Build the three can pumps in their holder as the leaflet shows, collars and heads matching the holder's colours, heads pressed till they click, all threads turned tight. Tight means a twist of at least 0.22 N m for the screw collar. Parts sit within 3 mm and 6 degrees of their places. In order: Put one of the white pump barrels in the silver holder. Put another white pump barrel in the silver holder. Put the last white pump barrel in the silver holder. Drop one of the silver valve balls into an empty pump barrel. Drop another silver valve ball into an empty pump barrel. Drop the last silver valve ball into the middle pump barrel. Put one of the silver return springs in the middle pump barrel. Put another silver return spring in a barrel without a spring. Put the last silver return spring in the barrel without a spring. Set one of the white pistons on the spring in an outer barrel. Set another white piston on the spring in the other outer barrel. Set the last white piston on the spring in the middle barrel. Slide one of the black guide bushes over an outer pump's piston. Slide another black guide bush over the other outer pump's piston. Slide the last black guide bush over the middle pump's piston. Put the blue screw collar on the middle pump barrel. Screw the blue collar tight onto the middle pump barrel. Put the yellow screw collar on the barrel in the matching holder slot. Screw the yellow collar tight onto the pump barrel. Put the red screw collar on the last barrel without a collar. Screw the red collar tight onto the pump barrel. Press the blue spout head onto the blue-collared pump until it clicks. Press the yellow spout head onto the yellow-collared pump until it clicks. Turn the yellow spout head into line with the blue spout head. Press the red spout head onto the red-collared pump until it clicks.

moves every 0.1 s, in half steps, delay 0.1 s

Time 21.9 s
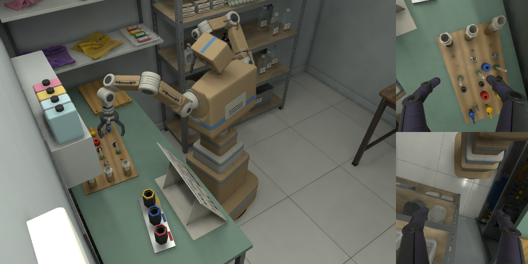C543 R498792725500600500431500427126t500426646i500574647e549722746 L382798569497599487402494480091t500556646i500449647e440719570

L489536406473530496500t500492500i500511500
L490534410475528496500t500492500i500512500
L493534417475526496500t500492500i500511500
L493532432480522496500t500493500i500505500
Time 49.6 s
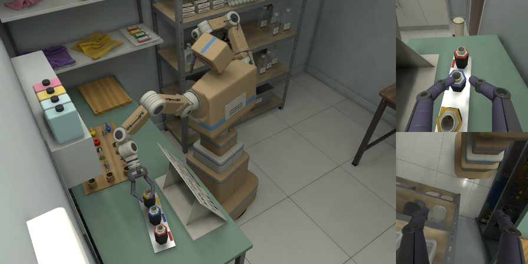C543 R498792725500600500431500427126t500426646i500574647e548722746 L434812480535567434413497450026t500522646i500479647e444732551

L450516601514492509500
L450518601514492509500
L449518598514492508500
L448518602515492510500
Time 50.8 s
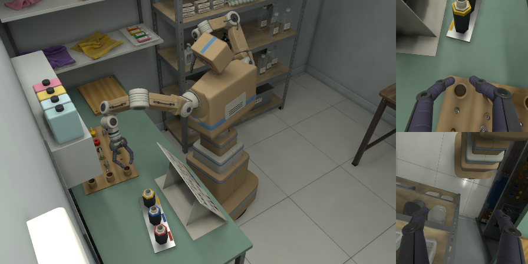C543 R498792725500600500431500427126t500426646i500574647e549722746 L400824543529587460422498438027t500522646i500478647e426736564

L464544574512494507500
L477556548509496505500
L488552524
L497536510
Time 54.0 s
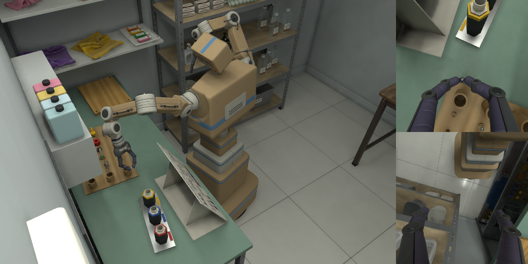C543 R498792725500600500431500427126t500426646i500574647e549722746 L408823534530592475434501425009t500513646i500488646e436736553

L563470409498486499500
L562472411498486499500
L560472410498488499500
L560470410497488500500
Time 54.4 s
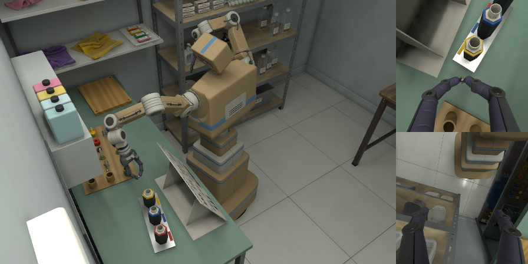C543 R498792725500600500431500427126t500426646i500574647e549722746 L422817513533592478443501418008t500513646i500488646e445733549

L553482422497488500500
L546500434497490500500
L531516455
L515522479498498499500
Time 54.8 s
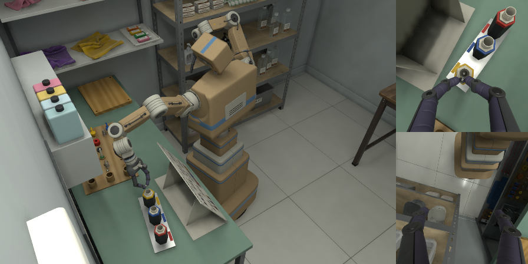C543 R498792725500600500431500427126t500426646i500574647e549722746 L432815498534592480450500414008t500513646i500488646e448735547

L507518495t500493497i500510496
Lt500496499i500506498
Li500505499
Li500505498
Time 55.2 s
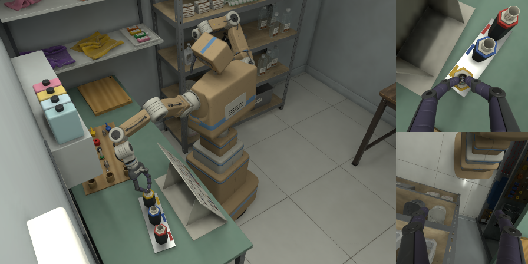C543 R498792725500600500431500427126t500426646i500574647e549722746 L433819496535592480450500413009t500513646i500488647e448737545

hold
hold
L503500500
L503504500
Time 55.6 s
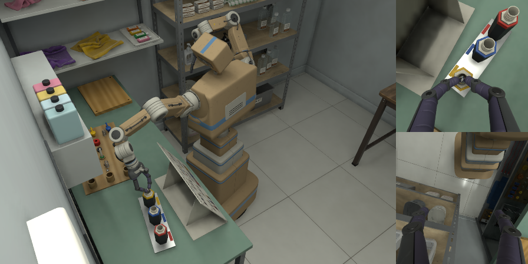C543 R498792725500600500431500427126t500426646i500574647e549722746 L433819496535592480450500413009t500513646i500487647e448737545

L502506501t500498499i500503499
Lt500501500i500501500
Lt500502500i500498500
Lt500504500i500496500
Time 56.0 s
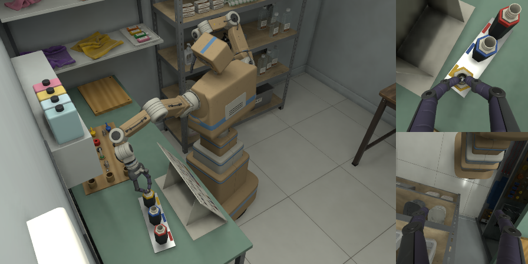C543 R498792725500600500431500427126t500426646i500574647e549722746 L433820496535592480450500413011t500515646i500487647e448737545

Lt500506500i500493500
hold
Lt500502500
Li500499500
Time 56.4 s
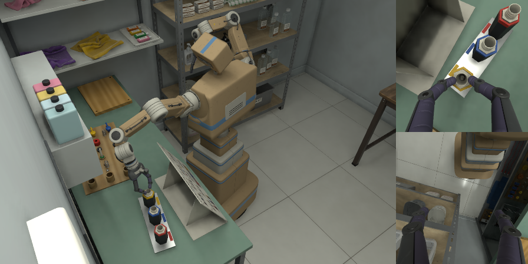C543 R498792725500600500431500427126t500426646i500574647e549722746 L433820496535592480450500413023t500520646i500481647e448737545

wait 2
L502482501500502500500
L493468505502508501500t500498499i500503499e494476521
L469472519505524507500t500499500i500502500e498470524
L442486533510544510500i500501500
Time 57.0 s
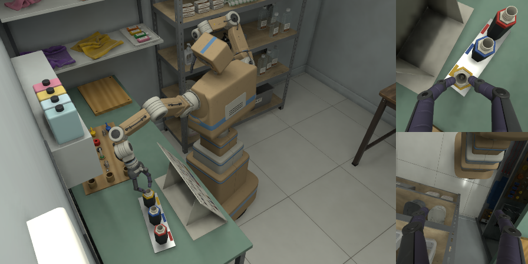C543 R498792725500600500431500427126t500426646i500574647e549722746 L433818496535592480449500414023t500520646i500480647e447735546

L420502546513562513500
L403512553513574516500
L395520557510580516500
L395520557505582517500
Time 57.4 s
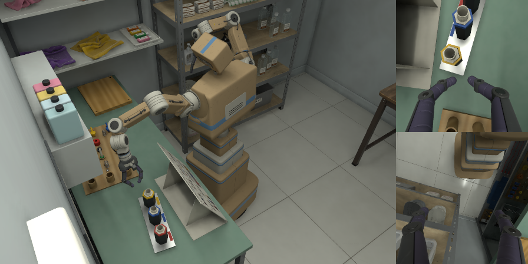C543 R498792725500600500431500427126t500426646i500574647e548722746 L419817504521595476423501436021t500519646i500482647e449731549

L395520557499582514500
L393520560493584515500
L391522559489584514500
L394522558486582514500
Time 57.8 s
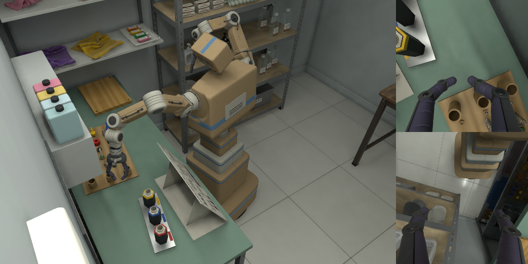C543 R498792725500600500431500427126t500426646i500574647e549722746 L393822517493596473400493498021t500519646i500482647e447731550

L393522560479582514500
L395520557474578513500
L396522555470576512500
L402524552467570512500
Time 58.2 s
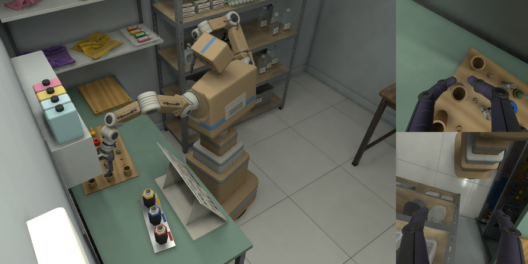C543 R498792725500600500431500427126t500426646i500574647e549722746 L370827529470591470416489554021t500519646i500482647e439734553

L422530542471556510500
L446538528478540508500
L473536514488522506500
L491526505
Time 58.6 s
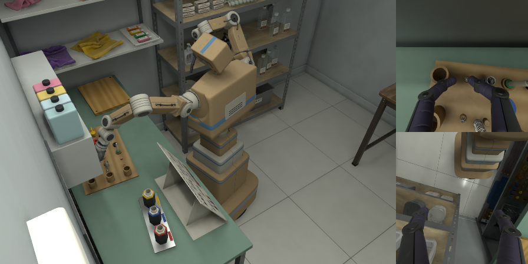C543 R498792725500600500431500427126t500426646i500574647e549722746 L352834538452582470446500584021t500519646i500482647e429741556

L500512500
hold
L504498498499500502500
hold
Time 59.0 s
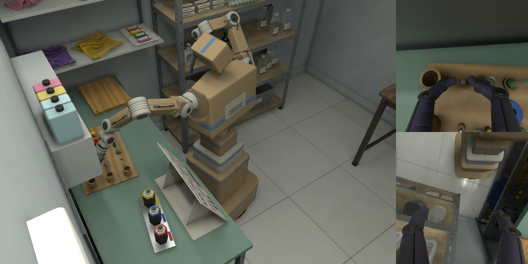C543 R498792725500600500431500427126t500426646i500574647e549722746 L350838539450581470449501586021t500519646i500482647e427743556

hold
hold
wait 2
L502504501502500501500
L500520503
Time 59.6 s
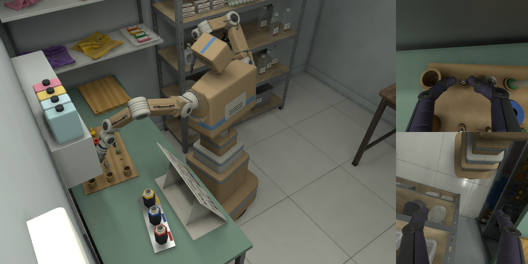C543 R498792725500600500431500427126t500426646i500574647e549722746 L350838539450581469449501586021t500519646i500482647e427744556

L497532503502500501500t500494500i500505500
L499532502
L502520501t500494500i500506500
L504508501t500494500i500506500
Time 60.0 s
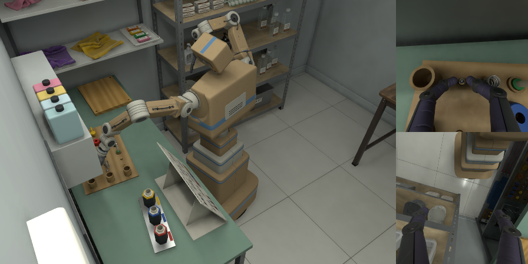C543 R498792725500600500431500427126t500426646i500574647e549722746 L350844539450581470449500586013t500515646i500485647e425748555

Lt500499499i500502499
Lt500496498i500506497
Lt500493496i500511495
Lt500491496i500514494
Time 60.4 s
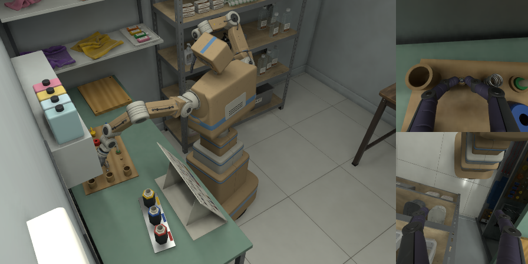C543 R498792725500600500431500427126t500426646i500574647e549722746 L350845539449581470449500586010t500513646i500486647e425749555

Li500513495
L503486500
L504470498
L512444492500496500500
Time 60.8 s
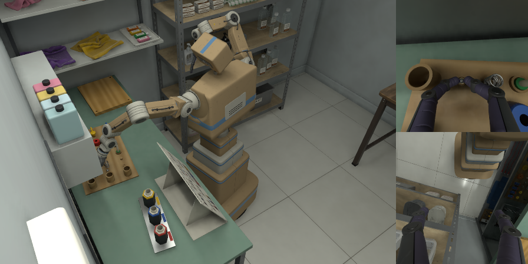C543 R498792725500600500431500427126t500426646i500574647e549722746 L350845539450581470449500586008t500512646i500487646e425748555

L528422479503492497500
L548420459505484497500
L567442439507474495500
L579466428508468493500
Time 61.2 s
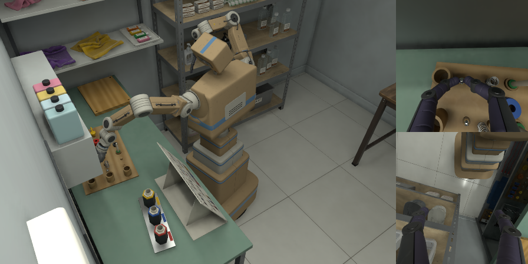C543 R498792725500600500431500427126t500426646i500574647e549722746 L355832535452582469444499583008t500512646i500487646e432738555

L584480424509468492500
L590482421508466493500
L590482421507466495500
L588484422505466494500
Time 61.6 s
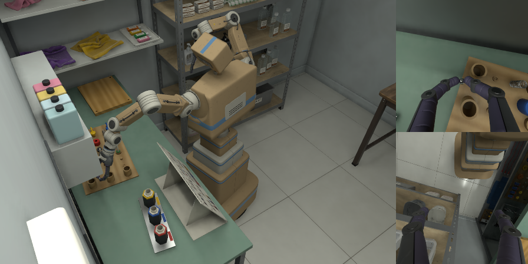C543 R498792725500600500431500427126t500426646i500574647e549722746 L370827521462586465428497570008t500512646i500487646e442732552

L587484424502466494500
L584484424502466494500
L586484423501464496500
L590484421501464496500
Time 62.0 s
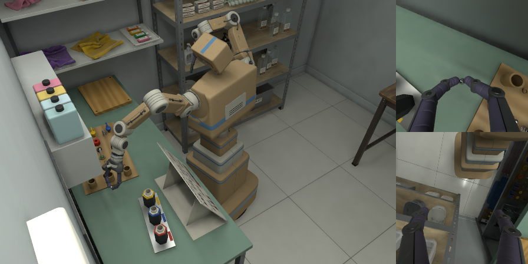C543 R498792725500600500431500427126t500426646i500574647e549722746 L390824503476588459412498548008t500512646i500487646e449730550

L587484424498466496500
L587484424497466497500
L588484422497464497500
L587484424496466499500
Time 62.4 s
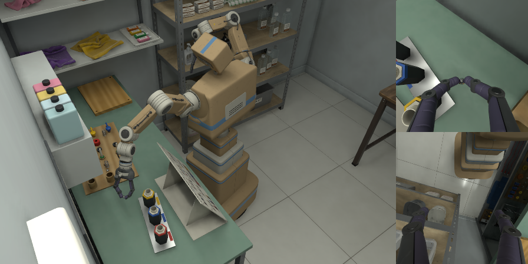C543 R498792725500600500431500427126t500426646i500574647e549723746 L409822486489588454403500524008t500512646i500487646e454730548

L588484422494466498500
L587484424491466498500
L587486424491464498500
L586486423490466500500
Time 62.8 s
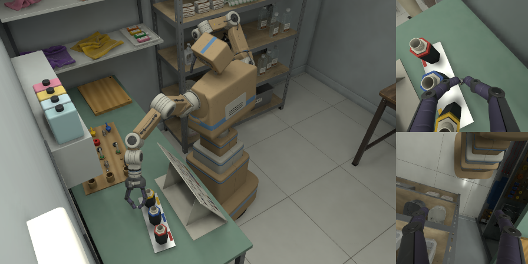C543 R498792725500600500431500427126t500426646i500574647e549723746 L424820472500587451400502503008t500512646i500487646e457732545

L584486424490468500500
L583486426488468498500
L574488437488472498500
L555496454490480500500
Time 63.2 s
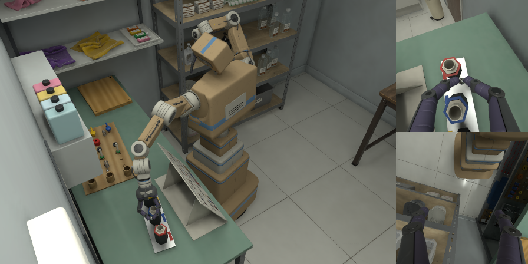C543 R498792725500600500431500427126t500426646i500574647e549723746 L444817454514584447403501475008t500512646i500487646e458739540

L530510475494490501500
L513514490497496500500
L505508497
hold
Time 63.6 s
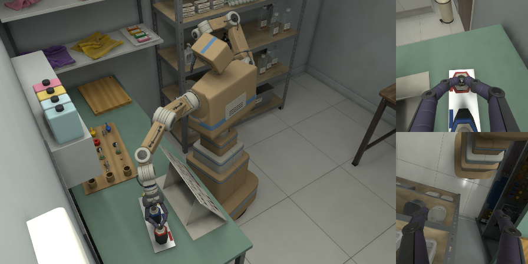C543 R498792725500600500431500427126t500426646i500574647e549723746 L452818448520582446406500466008t500512646i500487646e458744537

hold
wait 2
L503500500
L503506500
L504508501t500496499i500506498
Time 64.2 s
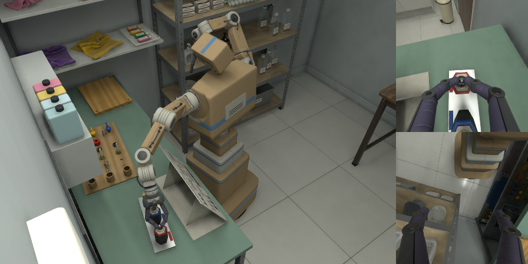C543 R498792725500600500431500427126t500426646i500574647e548723746 L452819447520581445406500466008t500512646i500487646e458744537

Lt500501500i500501500
Lt500502500i500498500
Lt500504500i500496500
Lt500506500i500494500
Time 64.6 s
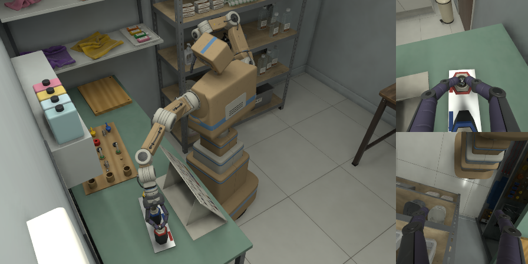C543 R498792725500600500431500427126t500426646i500574647e548723746 L452820447520581445406500466012t500515646i500486647e458745536

Li500494500
hold
Li500498500
hold
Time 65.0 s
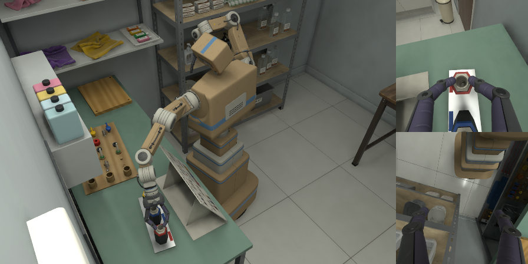C543 R498792725500600500431500427126t500426646i500574647e548723746 L452820447520581445406500466024t500520646i500480647e458745536

hold
L502488501
L502474501
L490460515t500502500i500498500
L471456539502500501500
L453468562i500499500
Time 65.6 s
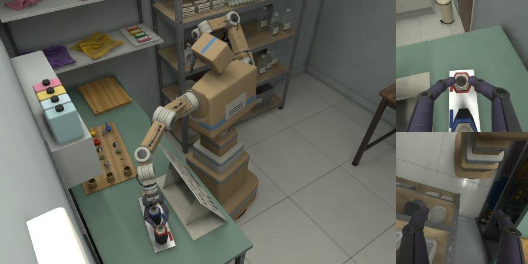C543 R498792725500600500431500427126t500426646i500574647e548723746 L451816448520581445406500466024t500521646i500480647e458742538

L440490577504500501500
L435510584506502502500
L434516585506502502500
L432516587506502502500
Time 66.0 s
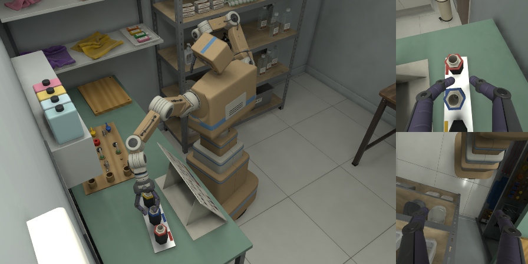C543 R498792725500600500431500427126t500426646i500574647e548723746 L439813463519582447406500467027t500522646i500478647e454733545

L432516587507500501500
L432516587507500501500
L432518587506502502500
L434516585507502503500
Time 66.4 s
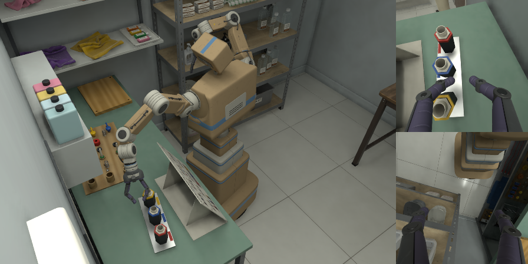C543 R498792725500600500431500427126t500426646i500574647e548722746 L426816479518584449405500468027t500522646i500478647e448730550

L434516585
L434516585506502502500
L434516585506502502500
L434514585506502502500
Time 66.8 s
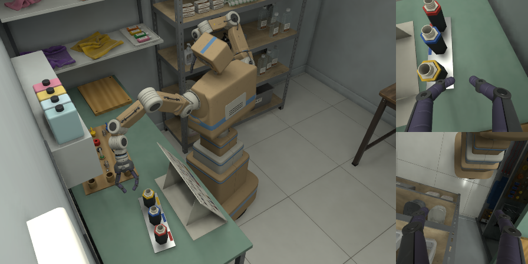C543 R498792725500600500431500427126t500426646i500574647e549722746 L410821499516586452405500469027t500522646i500478647e441730555

L434514585506502502500
L435514584506502502500
L434514585506502502500
L434516588506502502500
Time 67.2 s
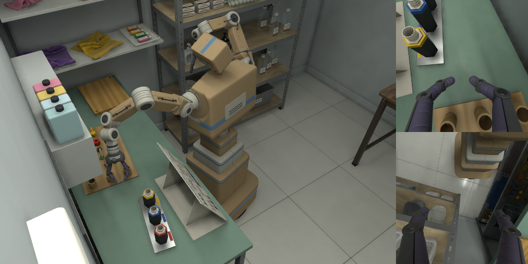C543 R498792725500600500431500427126t500426646i500574647e549722746 L395824517514588455404500470027t500522646i500478647e431733561

L434516585506502502500
L435514584506500502500
L435514584506502502500
L440522577506502502500
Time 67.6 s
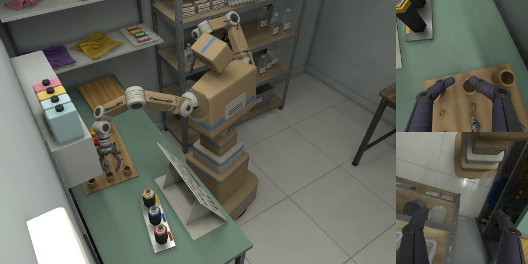C543 R498792725500600500431500427126t500426646i500574647e549722746 L381828535513590458404500471027t500522646i500478647e421738570

L454532560505502504500
L471536539
L488532518
L499520504
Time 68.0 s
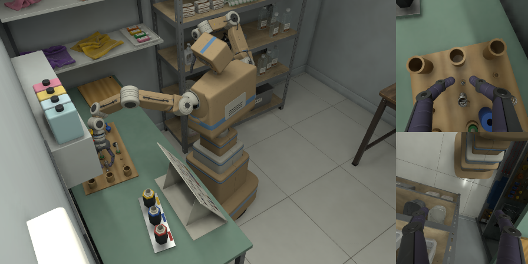C543 R498792725500600500431500427126t500426646i500574647e549722746 L371835548512591460404500472027t500522646i500478647e413745579

L502506501502500501500
hold
hold
hold
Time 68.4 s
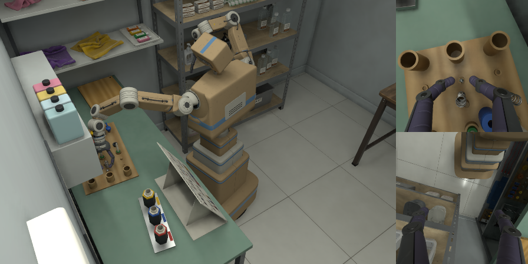C543 R498792725500600500431500427126t500426646i500574647e549722746 L370838549512591460404500472027t500522646i500478647e412747580

hold
L504504501
L505520504502502501500
L505530504t500494500i500505500
L504530501
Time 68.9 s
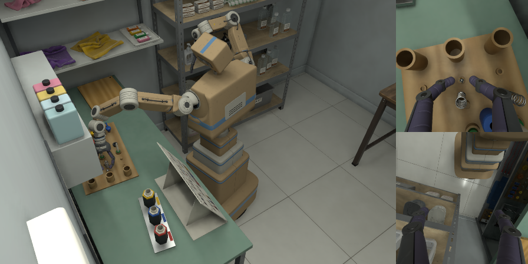C543 R498792725500600500431500427126t500426646i500574647e549722746 L370841550511591461404500473027t500522646i500479647e411748579

L504520501t500494500i500505500
L504508501t500494500i500505500
Lt500495500i500505500
Lt500494500i500505500
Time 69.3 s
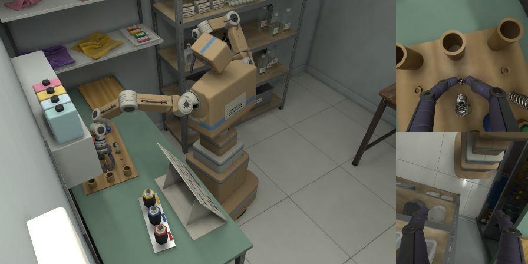C543 R498792725500600500431500427126t500426646i500574647e549722746 L370845550511591461404500473012t500514646i500485647e410750578

Lt500498499i500501499
Lt500495497i500506497
Lt500492496i500511495
L503488500t500490496i500513495
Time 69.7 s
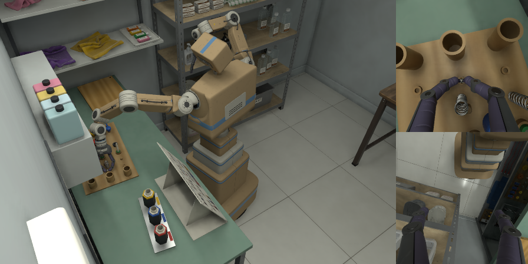C543 R498792725500600500431500427126t500426646i500574647e549722746 L370845550511591461404500473010t500513646i500486646e410750578

L503472500501500498500
L511446493501498498500
L523422478500496500500t500492497
L541418459500492500500i500513495
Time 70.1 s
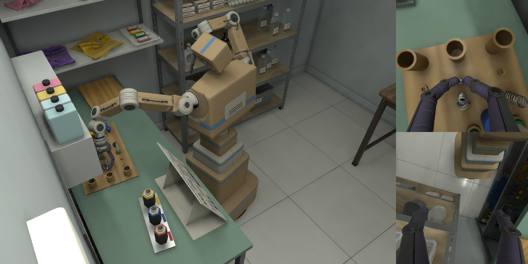C543 R498792725500600500431500427126t500426646i500574647e549722746 L371838549512592462404501472008t500512646i500486646e412748578

L560436438500488500500
L572458424500484500500
L578472419500484500500
L581476416500484500500
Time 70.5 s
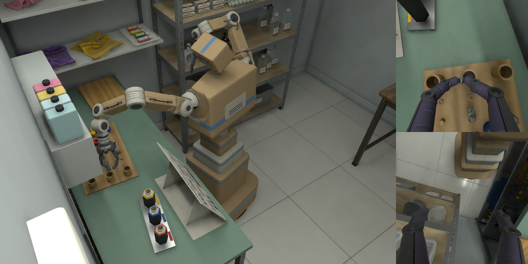C543 R498792725500600500431500427126t500426646i500574647e549722746 L383827535514592463407500464008t500512646i500487646e422738568

L581476416500484500500
L581476416498484499500
L579476418498484499500
L579476418498484499500
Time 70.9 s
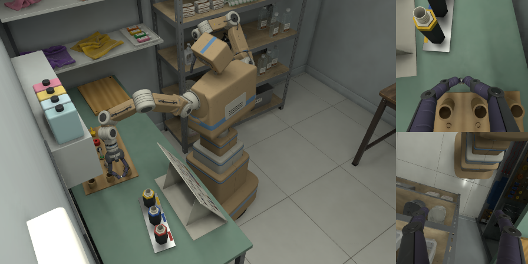C543 R498792725500600500431500427126t500426646i500574647e549722746 L400823518518592466411500454008t500512646i500487646e434734557

L579476418498484499500
L579478418498484499500
L579478418498484499500
L579476418498484499500
